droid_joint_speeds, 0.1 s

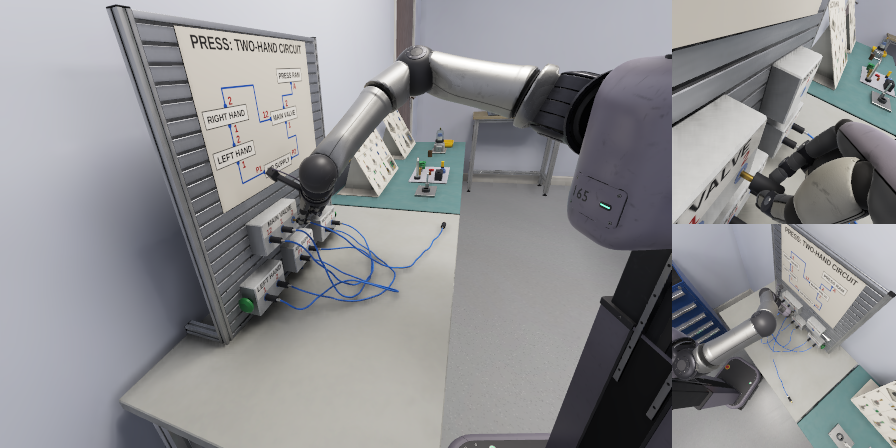R joints 113 35 42 93 71 85 -4, 560 -279 174, 47 -16 -87, -33 -94 0, 1, tips 12 30 104, 13 50 104, 6 37 53, -8 37 46. Torso joints 825. Base. Camera 437 380 479, 6 -90 -44, -100 -3 -8

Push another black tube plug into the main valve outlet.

[-0.02, -0.02, 0.00, -0.03, 0.00, -0.01, -0.01, 1.00, 0.000, 0.000, 0.000, 0.000, 0.000, 0.000, 0.000, 0.000, 0.000, 0.000, 0.000, 0.000, 0.000, 0.000, 0.000, 0.00]
